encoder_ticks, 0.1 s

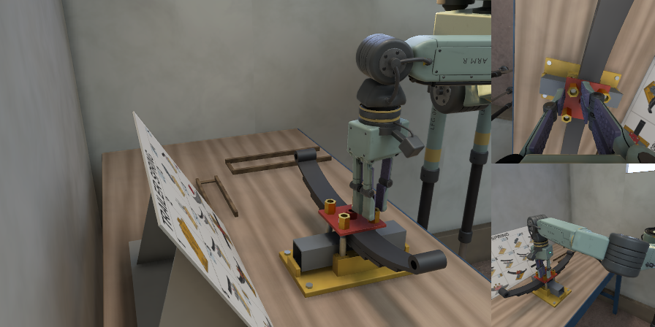R joints -70 111 85 95 69 92 -112, 710 176 135, 0 1 -100, 100 -7 0, 27. Torso joints 583. Base. Camera 1268 666 515, -49 -78 -39, -84 54 -3
1249,3308,3019,3131,2837,3100,774,27,583,0,0,2048

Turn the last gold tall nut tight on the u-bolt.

1252,3300,3011,3128,2848,3107,526,27,582,0,0,2048
